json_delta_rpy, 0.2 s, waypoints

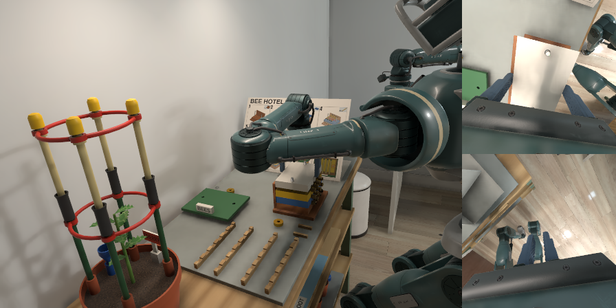R 329 -228 194, 0 1 -100, 3 -100 -1, 18. L 341 240 129, 1 1 -100, -87 -49 -2, 100. Base. Camera -340 852 566, 81 -45 -37, -52 -85 -11

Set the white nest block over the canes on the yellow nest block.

{"right": {"position": {"x": -0.1, "y": -0.1, "z": 0.0}}, "left": {"position": {"x": -0.1, "y": -0.1, "z": -4.3}, "rotation": {"roll": -0.2, "pitch": -0.2, "yaw": 0.0}, "grip": 0.81}}
